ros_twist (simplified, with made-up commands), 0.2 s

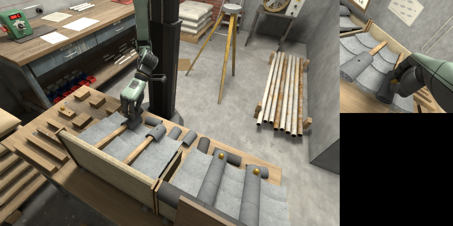R 514 290 173, 31 4 -95, 94 10 31, 13, tips 20 38 149, 31 69 150, 8 71 150, -13 52 68. Base. Camera 905 739 788, -59 -37 -72, -56 83 3

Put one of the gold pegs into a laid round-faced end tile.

twist: {linear: {x: 0.000, y: 0.000, z: -0.006}, angular: {x: 0.00, y: 0.00, z: 0.00}}
gripper: {position: 0.000}
thumb: {thumb_x: -0.006, thumb_y: -0.004, thumb_z: 0.006}
index: {index_x: 0.000, index_y: 0.000, index_z: 0.000}
middle: {middle_x: 0.000, middle_y: 0.000, middle_z: 0.000}
ring: {ring_x: 0.000, ring_y: 0.000, ring_z: 0.000}
cmd_vel: {linear: {x: 0.000, y: 0.000}, angular: {z: 0.00}}
